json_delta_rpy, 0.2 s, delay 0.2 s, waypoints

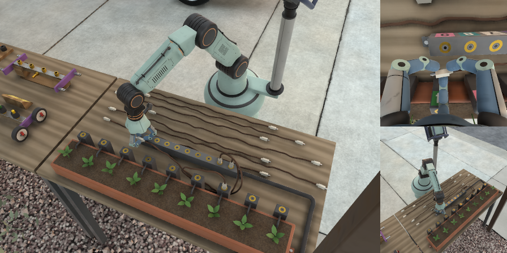R 500 -186 911, 0 0 -100, 52 86 0, 17, tips 0 -17 131, 13 6 131, -16 9 132. Base. Camera 1095 350 1908, -57 -30 -77, -43 90 -3

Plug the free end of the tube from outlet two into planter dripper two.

{"arm": {"position": {"x": -5.8, "y": -76.5, "z": -3.1}, "rotation": {"roll": 0.0, "pitch": 0.4, "yaw": 5.7}, "grip": 0.02, "thumb": {"thumb_x": 0.0, "thumb_y": 1.0, "thumb_z": 0.0}, "index": {"index_x": -5.1, "index_y": 1.0, "index_z": -2.9}, "middle": {"middle_x": 6.7, "middle_y": -3.2, "middle_z": -3.2}}, "base": {"forward": -0.8, "left": -0.1, "turn_left": 0.0}}
